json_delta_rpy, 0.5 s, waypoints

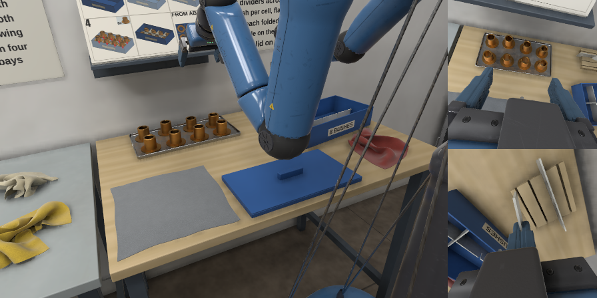R 631 -303 125, 0 0 -100, 86 -52 1, 2. L 515 156 338, 72 -19 -67, -25 -97 0, 94. Base. Camera -217 606 500, 72 -51 -47, -60 -80 -5

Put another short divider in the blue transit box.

{"right": {"position": {"x": -84.7, "y": -14.1, "z": -0.5}, "rotation": {"roll": 0.2, "pitch": 0.2, "yaw": -32.5}, "grip": 0.00}, "left": {"position": {"x": 0.0, "y": 0.1, "z": 0.0}}, "base": {"forward": 0.2, "left": 0.1, "turn_left": 0.0}}
